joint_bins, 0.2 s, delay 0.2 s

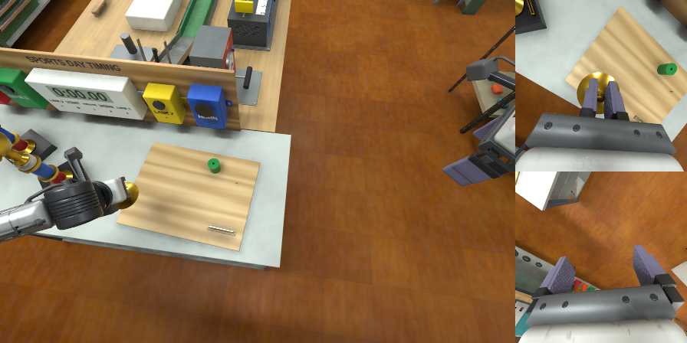R joints 95 67 -77 118 -81 100 3, 441 -329 1294, 6 6 -100, 75 -66 1, 94. L joints 51 81 -78 135 33 -72 -91, 391 392 1065, 48 20 -85, 39 -92 0, 14. Torso joints 500. Base. Camera 220 7 1626, 42 4 -91, 10 -99 0

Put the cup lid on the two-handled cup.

128 128 128 128 128 128 128 255 135 144 138 119 150 136 110 0 128 128 128 128
